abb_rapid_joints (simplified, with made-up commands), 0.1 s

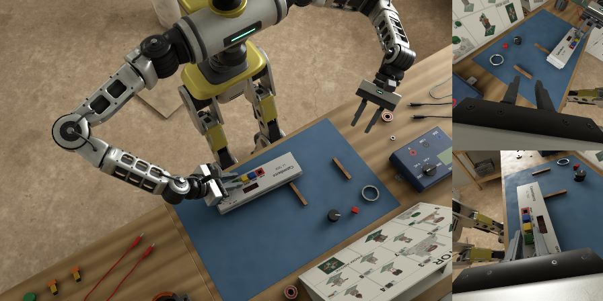R joints 91 76 -120 113 -39 39 -89, 358 -192 916, 6 80 -60, 100 -8 0, 22. L joints 22 61 -21 116 -86 62 -36, 432 192 978, 31 -70 -65, -91 -41 0, 31. Torso joints 433. Base. Camera 767 -363 1958, -43 17 -89, 51 86 -9
T_ROB_R: MoveAbsJ [90.7,76.2,-120.2,113.4,-39.0,39.3,-88.7], v10, fine, tool0;
T_ROB_R: g_MoveTo 22.4;
T_ROB_L: MoveAbsJ [21.6,60.5,-21.4,115.7,-86.1,62.1,-36.0], v10, fine, tool0;
T_ROB_L: g_MoveTo 31.4;
Set_torso [432.6];
Set_base [0.0,0.0,0.0];

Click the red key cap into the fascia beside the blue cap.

T_ROB_R: MoveAbsJ [92.8,77.3,-120.0,115.0,-41.0,40.0,-84.8], v100, fine, tool0;
T_ROB_L: MoveAbsJ [24.6,56.3,-26.7,118.6,-103.6,58.2,-16.3], v300, fine, tool0;
Set_base [-0.1,0.0,0.0];
